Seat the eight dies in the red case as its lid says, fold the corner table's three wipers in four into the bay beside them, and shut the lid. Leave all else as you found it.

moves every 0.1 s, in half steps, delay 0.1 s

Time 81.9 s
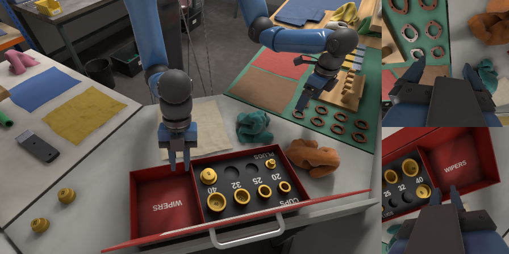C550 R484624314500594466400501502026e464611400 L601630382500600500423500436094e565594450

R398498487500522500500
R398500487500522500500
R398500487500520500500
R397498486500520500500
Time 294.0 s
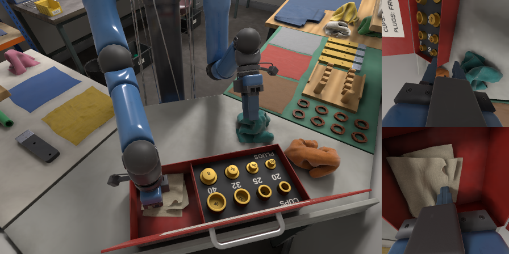C550 R469651298502599490519490402000e441581378 L542619355508576436490564576040e525634444

R503506486492500497500
R502506487490500498500
R502506487490500498500
R502506487492500500500
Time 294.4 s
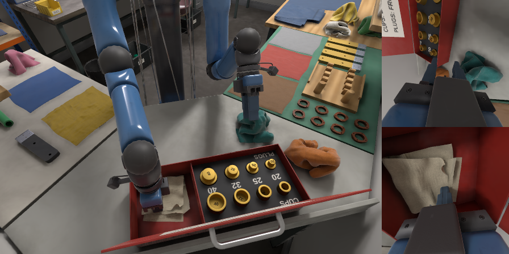C550 R470651295504599483519483403000e440583379 L542619355508576436490564576040e525634444

R502506487492500500500
R503506489492500497500
R503506489492500497500
R500506489490500498500
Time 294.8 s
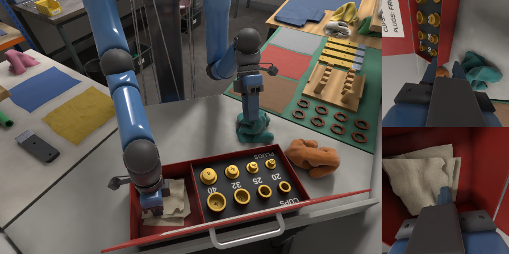C550 R470651292505597477519477405000e440586380 L542619355508576436490564576040e525634444

R502506490492500500500
R500506494496500499500
hold
hold
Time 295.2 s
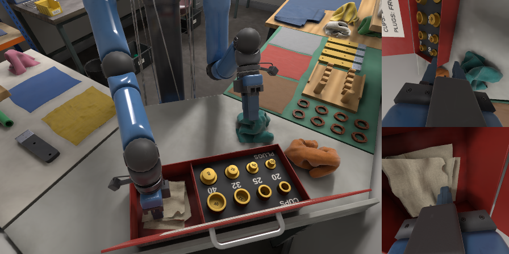C550 R470650290506596472519471406000e440588381 L542619355508576436490564576040e525634444

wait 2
R500504500 L500498500
R500496500e501492501 L500492500e500490500
R500486500e500480500 L501480499e500478500
R500472500e500470500 L500470500e500468503
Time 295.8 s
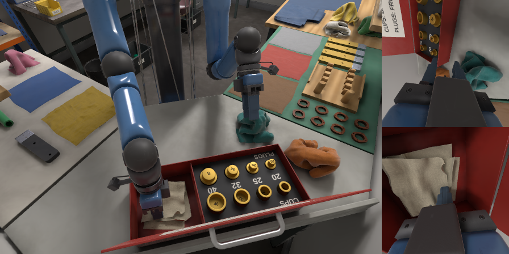C550 R470650290506596472518471406000e439588382 L542618355508577436490564576040e525634444

R499460501e499464501 L499462501e500462500
R499452501e499462501 L499452501e501458496
R500448500e500462503 L500448500e503456492
R500454500e501462501 L500454500e501458496
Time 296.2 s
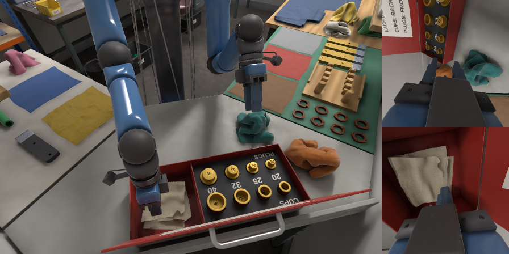C550 R470640290506596472519471406000e439580382 L542609355508576436490564576040e525626443

R500460500e500462500 L500460500e500460500
R501464501e500462500 L500464500e500462503
R501462501e500462500 L500462500e500462503
R499462501e500462500 L500462503e500460503
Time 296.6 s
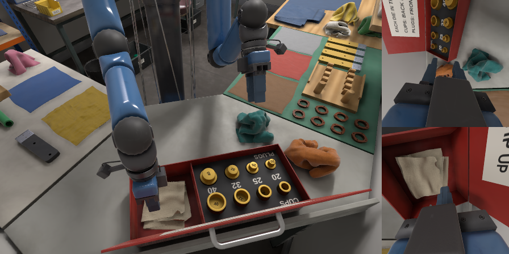C550 R471631290506596472519471406000e439572382 L542600355508577436490564576040e525617442

R499460501e500462500 L500460503e500460500
R500460500e500462500 L500460500e500460500
R500460500e500460500 L500460500e501460499
R500460500e500460500 L500462500e500460500
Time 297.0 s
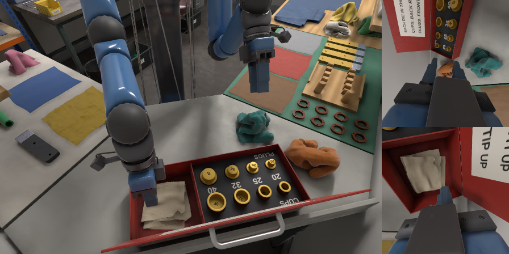C550 R470622290506596472519471406000e439563382 L542591355508577436490564576040e525608442

R500462500e500460500 L500462500e500460503
R500462500e500460500 L500462500e500460503
R499460501e500462500 L499460501e500460500
R500460500e500462500 L499460501e500460500
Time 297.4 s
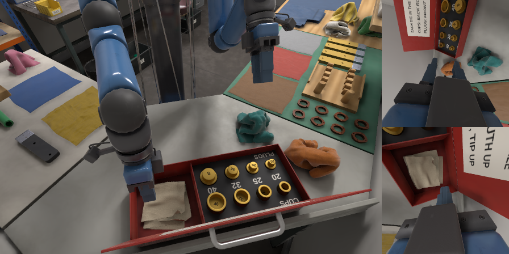C550 R470614290506596472519471406000e439554382 L542582355508577436490564576040e525599442

R500462500e500462500 L500462500e500462500
R500460500e500462500 L500462500e500462500
R500462500e500462500 L500462500e500462500
R500462500e500462500 L500462500e500462500
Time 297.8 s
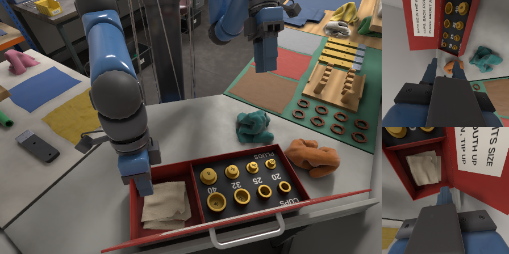C550 R470605290506596472519471406000e439545382 L542574355508577436490564576040e525591442

R500464503e501464501 L500462500e500462503
R499466501e500460500 L500466500e499460507
R500474500e500460500 L500474503e497464511
R500482500e500474500 L500484503e499478507
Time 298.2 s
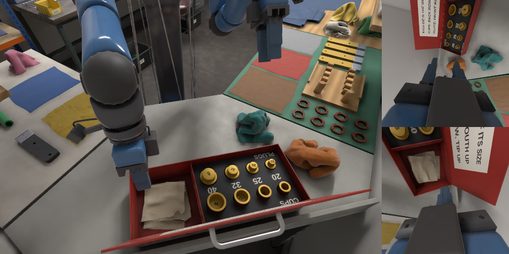C550 R470598290506596472519471406000e439537382 L542566355508577436490564576040e525582443

Re500492500 Le499492501
hold
hold
hold
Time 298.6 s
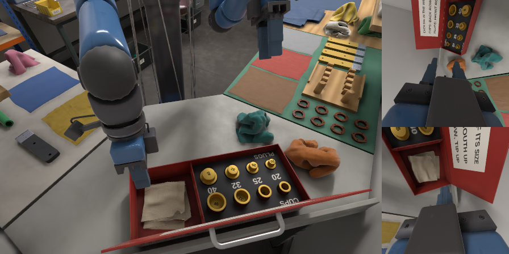C550 R470596290506596472519471406000e439534382 L542565355508577436490564576040e525579444

hold
R499498504499500499540 L497508503500496500477
R497498511499500499540 L493522507501490501500
R494500517499500499540 L489540511504482501500
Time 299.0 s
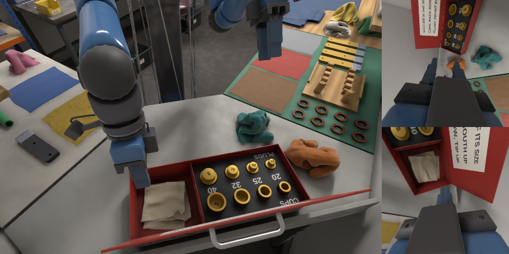C550 R470596291506596471518471406000e439535382 L542566355510577437488564576039e524579445

R493500524497500497540 L484554515504476501500
R488502531497500494528 L480568517504470501500
R487502535497500494500 L479576521506466503500
R485502542496500493500 L477580522506464503500
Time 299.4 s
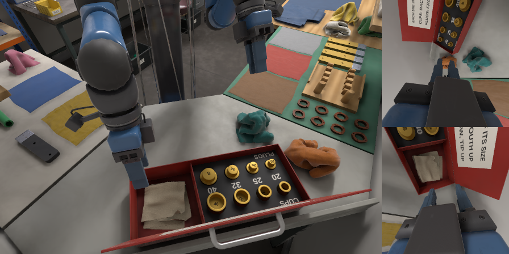C550 R468597296509595469518468407050e437545388 L538580358521579443472561574017e521581454

R485502548496500493500 L477580522504464504500
R482504551496500493500 L477580522504464504500
R481502552494500491500 L479580521506464503500
R482504554494500491500 L477580522506466503500
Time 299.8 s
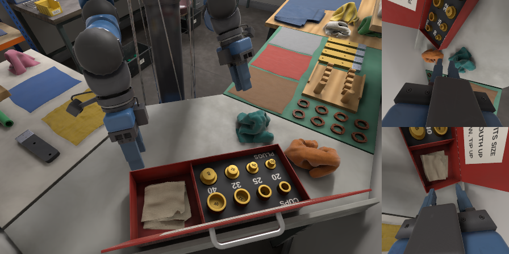C550 R465597307514593466516464408050e432558399 L533598363533582453451557566017e519582463

R482504554496500493500 L477580522506466503500
R482504554497500491500 L483580522504466504500
R482504554497500491500 L491580520504466504500
R484506552499498490500 L500582520504470504500
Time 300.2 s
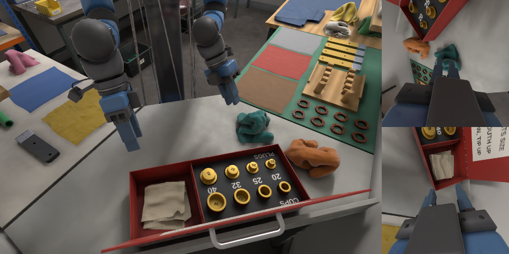C550 R461598319520590463513460409050e426569412 L529616368542584466434554552017e519582465

R484508552500498489500 L507582518503474506500
R482512554502496487500 L510578516501476504500
R482514554503494486500 L511572514500478503500
R482514554504494484500 L510558510501484501500
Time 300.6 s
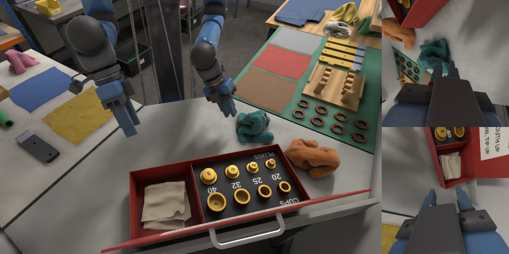C550 R457600331529588463512458410050e421575424 L531634371546586477423551539017e519582464

R485514554506492486500 L508542503501492501500
R484512552506492486500 L510532499500496503500
R484512549506494486500 L510532499
R487512544504494487500 L509530497500500500500
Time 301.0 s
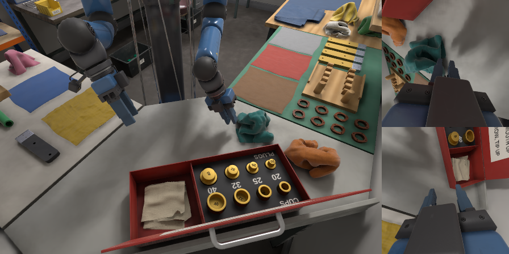C550 R454603343541585468512460409050e416579434 L533644372546587480420550534017e519582462

R490510538503494489500 L510528496
R490508532503496492500 L513524496
R491506525503498494500 L513518496
R496504518503498494500 L510510496
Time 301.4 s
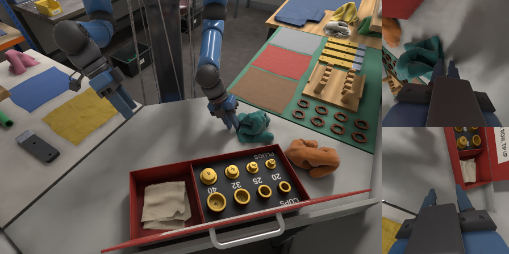C550 R451605351548583472512462408050e414581442 L536650371546587481420550534017e519582460

R496502513 L509502494
R497502506 L506500497
hold
hold
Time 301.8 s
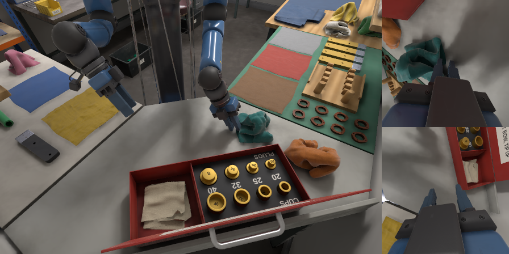C550 R451606353550582473512462408050e413581445 L537651370546587480420550534017e519582460

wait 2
L503500500500500500497
L506500497500500500493
L506500497
L506500497500500500495
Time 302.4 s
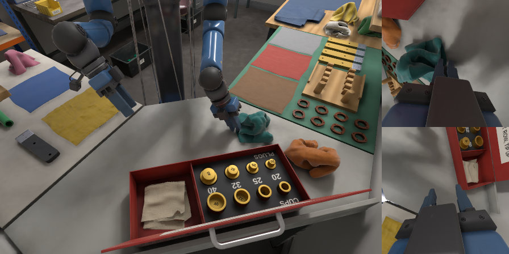C550 R451606353550582473512462408050e413581445 L538651370546587480420550534010e519582459

L507502499
L507502499500500500495
L504502499
hold
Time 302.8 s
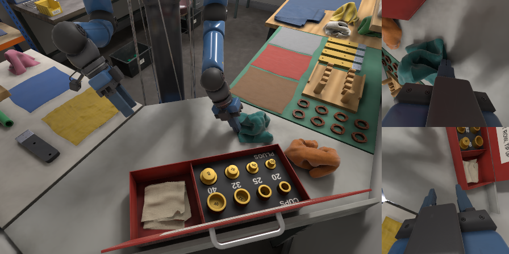C550 R451606353550582473512462408050e413581445 L539651370546587480420550534000e519582459

hold
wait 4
L494490500500502500500
L486478500500506500500
L479470501500508500500
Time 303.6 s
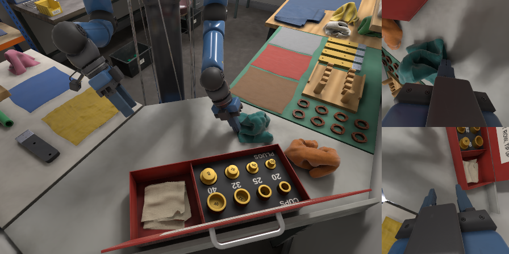C550 R451606353550582473512462408050e413581445 L538650370546587480421550535000e519582459

L476466501500510500500
L477464497499510499500
L479462496499512499500
L477454494499516499500
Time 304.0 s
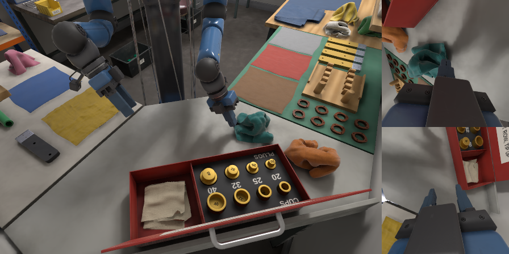C550 R451606353550582473512462408050e413581445 L533642369545586476424551541000e519582462

L479446493497520497500
L479438487496524496500
L480434486496526496500
L480432486496528496500
